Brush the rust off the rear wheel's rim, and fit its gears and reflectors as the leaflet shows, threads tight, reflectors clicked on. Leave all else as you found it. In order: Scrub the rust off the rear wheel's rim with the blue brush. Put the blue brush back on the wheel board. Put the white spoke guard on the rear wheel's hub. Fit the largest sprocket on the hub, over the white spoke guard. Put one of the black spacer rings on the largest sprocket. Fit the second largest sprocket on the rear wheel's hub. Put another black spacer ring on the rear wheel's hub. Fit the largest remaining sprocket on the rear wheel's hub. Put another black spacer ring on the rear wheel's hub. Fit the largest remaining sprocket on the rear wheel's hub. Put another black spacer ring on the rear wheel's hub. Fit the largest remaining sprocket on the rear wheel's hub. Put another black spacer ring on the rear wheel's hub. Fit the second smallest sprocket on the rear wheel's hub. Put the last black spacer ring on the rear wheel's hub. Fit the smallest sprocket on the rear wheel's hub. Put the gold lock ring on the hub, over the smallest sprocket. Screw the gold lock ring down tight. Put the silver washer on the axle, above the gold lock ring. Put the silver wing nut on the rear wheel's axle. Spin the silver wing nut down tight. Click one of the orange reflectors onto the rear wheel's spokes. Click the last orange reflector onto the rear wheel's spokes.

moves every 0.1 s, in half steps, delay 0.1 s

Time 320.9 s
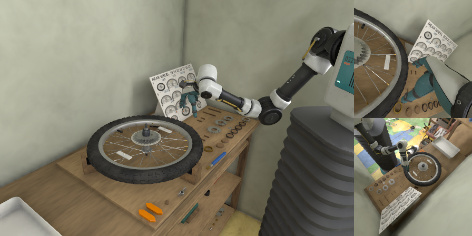C527 R520622517503600502451499587096t515490624i524604625m506604625r490540566l478539559e602610496

R535520513t500515501i500486501m500488500
R559532525501502502500m500488500
R574540533499504502500t500511500m500488500
R583546535t500510500i500492499m500488500
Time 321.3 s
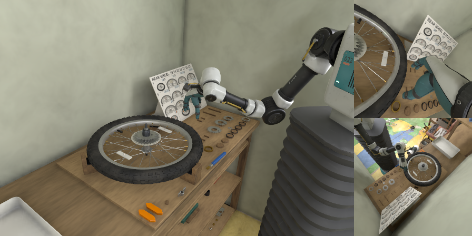C527 R528628521502600502452499588073t515504625i524590626m506593625r490540566l478539559e616611505

R585550536500502500500t500505500i500491499m500489500
R585548534500504500500t500505500i500492500m500495500
R585550534t500503500m500496500
R583550535499504502500t500503500m500498500
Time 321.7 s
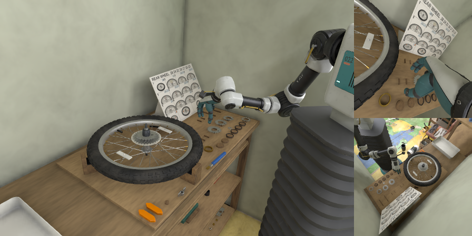C527 R546639529502600502455499589056t515510625i524581625m506582625r490540566l478539559e637605522

R583550535t500501500i500498500
R583550535t500510499i499494499m500494499r500500498l501500499
R581550535500502500500t500503500i499498500m500498500r500500499l501500500
R578548534500504500500t499500500i500501500m500501500r500500501
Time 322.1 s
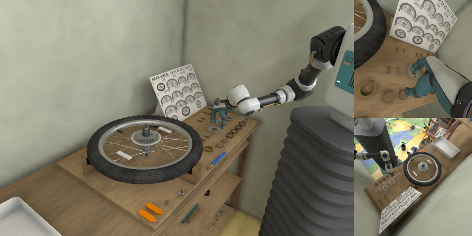C527 R563650537500600501456499590046t515516624i524577625m506577625r490540565l479539559e654590537

R571544532500504500500t500496500r500500501
R557534523t500497500
R537522514500502500500i500501500
R518508505
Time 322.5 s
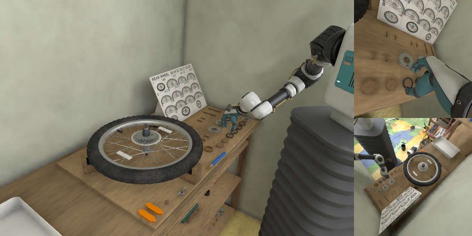C527 R578659543500600501458499591051t515514624i524579626m506580625r490540566l479539559e660580542

R504502501500500500500
hold
hold
hold
